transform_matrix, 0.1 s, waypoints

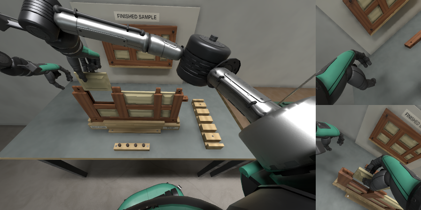R 544 118 1097, 3 15 -99, 97 -24 -1, 12, tips 17 35 124, 22 63 125, 4 62 123, -10 40 66, -21 39 60. L 699 276 995, 17 -9 -98, -87 45 -19, 42, tips 15 -19 125, 24 -75 125, 6 -76 126, -10 -40 66, -22 -39 60. Base. Head -18 41. Camera 123 -26 1323, 65 -23 -72, -31 -95 3
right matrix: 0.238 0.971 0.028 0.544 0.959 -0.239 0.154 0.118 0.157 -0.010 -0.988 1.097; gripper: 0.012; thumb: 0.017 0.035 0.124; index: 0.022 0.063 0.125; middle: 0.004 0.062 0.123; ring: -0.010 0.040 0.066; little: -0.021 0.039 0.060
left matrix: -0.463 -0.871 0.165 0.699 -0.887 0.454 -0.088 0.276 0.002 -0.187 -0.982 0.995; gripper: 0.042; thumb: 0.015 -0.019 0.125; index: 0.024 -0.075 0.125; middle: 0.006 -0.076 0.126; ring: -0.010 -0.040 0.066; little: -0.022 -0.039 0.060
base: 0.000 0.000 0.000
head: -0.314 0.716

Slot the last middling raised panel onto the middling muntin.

right matrix: 0.250 0.968 0.038 0.544 0.956 -0.253 0.150 0.118 0.155 -0.001 -0.988 1.088; gripper: 0.000; thumb: 0.019 0.060 0.114; index: 0.022 0.052 0.121; middle: 0.004 0.052 0.118; ring: -0.010 0.040 0.065
left matrix: -0.463 -0.871 0.165 0.698 -0.887 0.454 -0.088 0.276 0.002 -0.187 -0.982 0.995; thumb: 0.015 -0.018 0.125; index: 0.024 -0.076 0.126; middle: 0.006 -0.076 0.125; little: -0.021 -0.039 0.060
head: -0.304 0.716
